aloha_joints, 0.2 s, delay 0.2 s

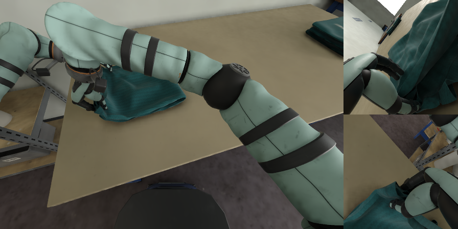R joints 111 4 -56 68 118 -99 9, 450 217 59, 5 -20 -98, -27 94 -21, 2, tips 15 33 103, 18 47 105, 4 47 105. L joints 67 70 -31 76 146 -83 -40, 637 283 35, 12 -29 -95, -25 92 -31, 53, tips 13 -7 104, 18 -72 105, 3 -72 105. Torso joints 90. Base. Head 0 40. Camera 258 2 360, 49 0 -87, 0 -100 0
[1.173, 1.220, -0.537, 1.322, 2.556, -1.445, -0.699, 0.65, 0.013, -0.007, 0.104, 0.018, -0.072, 0.105, 0.003, -0.072, 0.105, 1.935, 0.070, -0.970, 1.179, 2.060, -1.724, 0.157, 0.02, 0.015, 0.033, 0.103, 0.018, 0.047, 0.105, 0.004, 0.047, 0.105, 0.090, 0.000, 0.000, 0.000, 0.000, 0.698]

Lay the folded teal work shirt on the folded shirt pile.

[1.164, 1.227, -0.531, 1.316, 2.566, -1.455, -0.706, 0.65, 0.013, -0.007, 0.104, 0.017, -0.072, 0.105, 0.004, -0.071, 0.105, 1.935, 0.070, -0.970, 1.180, 2.060, -1.724, 0.157, 0.01, 0.018, 0.064, 0.086, 0.016, 0.023, 0.092, 0.004, 0.036, 0.099, 0.090, 0.000, 0.000, 0.000, -0.001, 0.698]
